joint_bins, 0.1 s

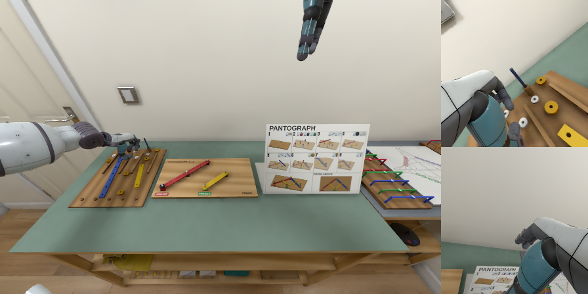R joints 138 29 -74 101 77 -105 74, 689 -14 528, 0 0 -100, 99 -11 0, 119, tips 21 -14 152, 30 130 154, 6 130 155. L joints 117 96 -111 102 64 -32 32, 604 681 34, 8 1 -100, -98 -19 -8, 15, tips 24 -33 133, 26 -82 135, 9 -55 92. Torso joints 452. Base. Camera 210 30 570, 73 27 -63, 35 -94 0

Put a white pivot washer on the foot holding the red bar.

128 128 128 128 128 128 128 255 128 128 128 128 128 128 128 128 128 127 127 127 129 125 127 132 30 128 127 128 128 130 128 128 128 128 128 128 128 128
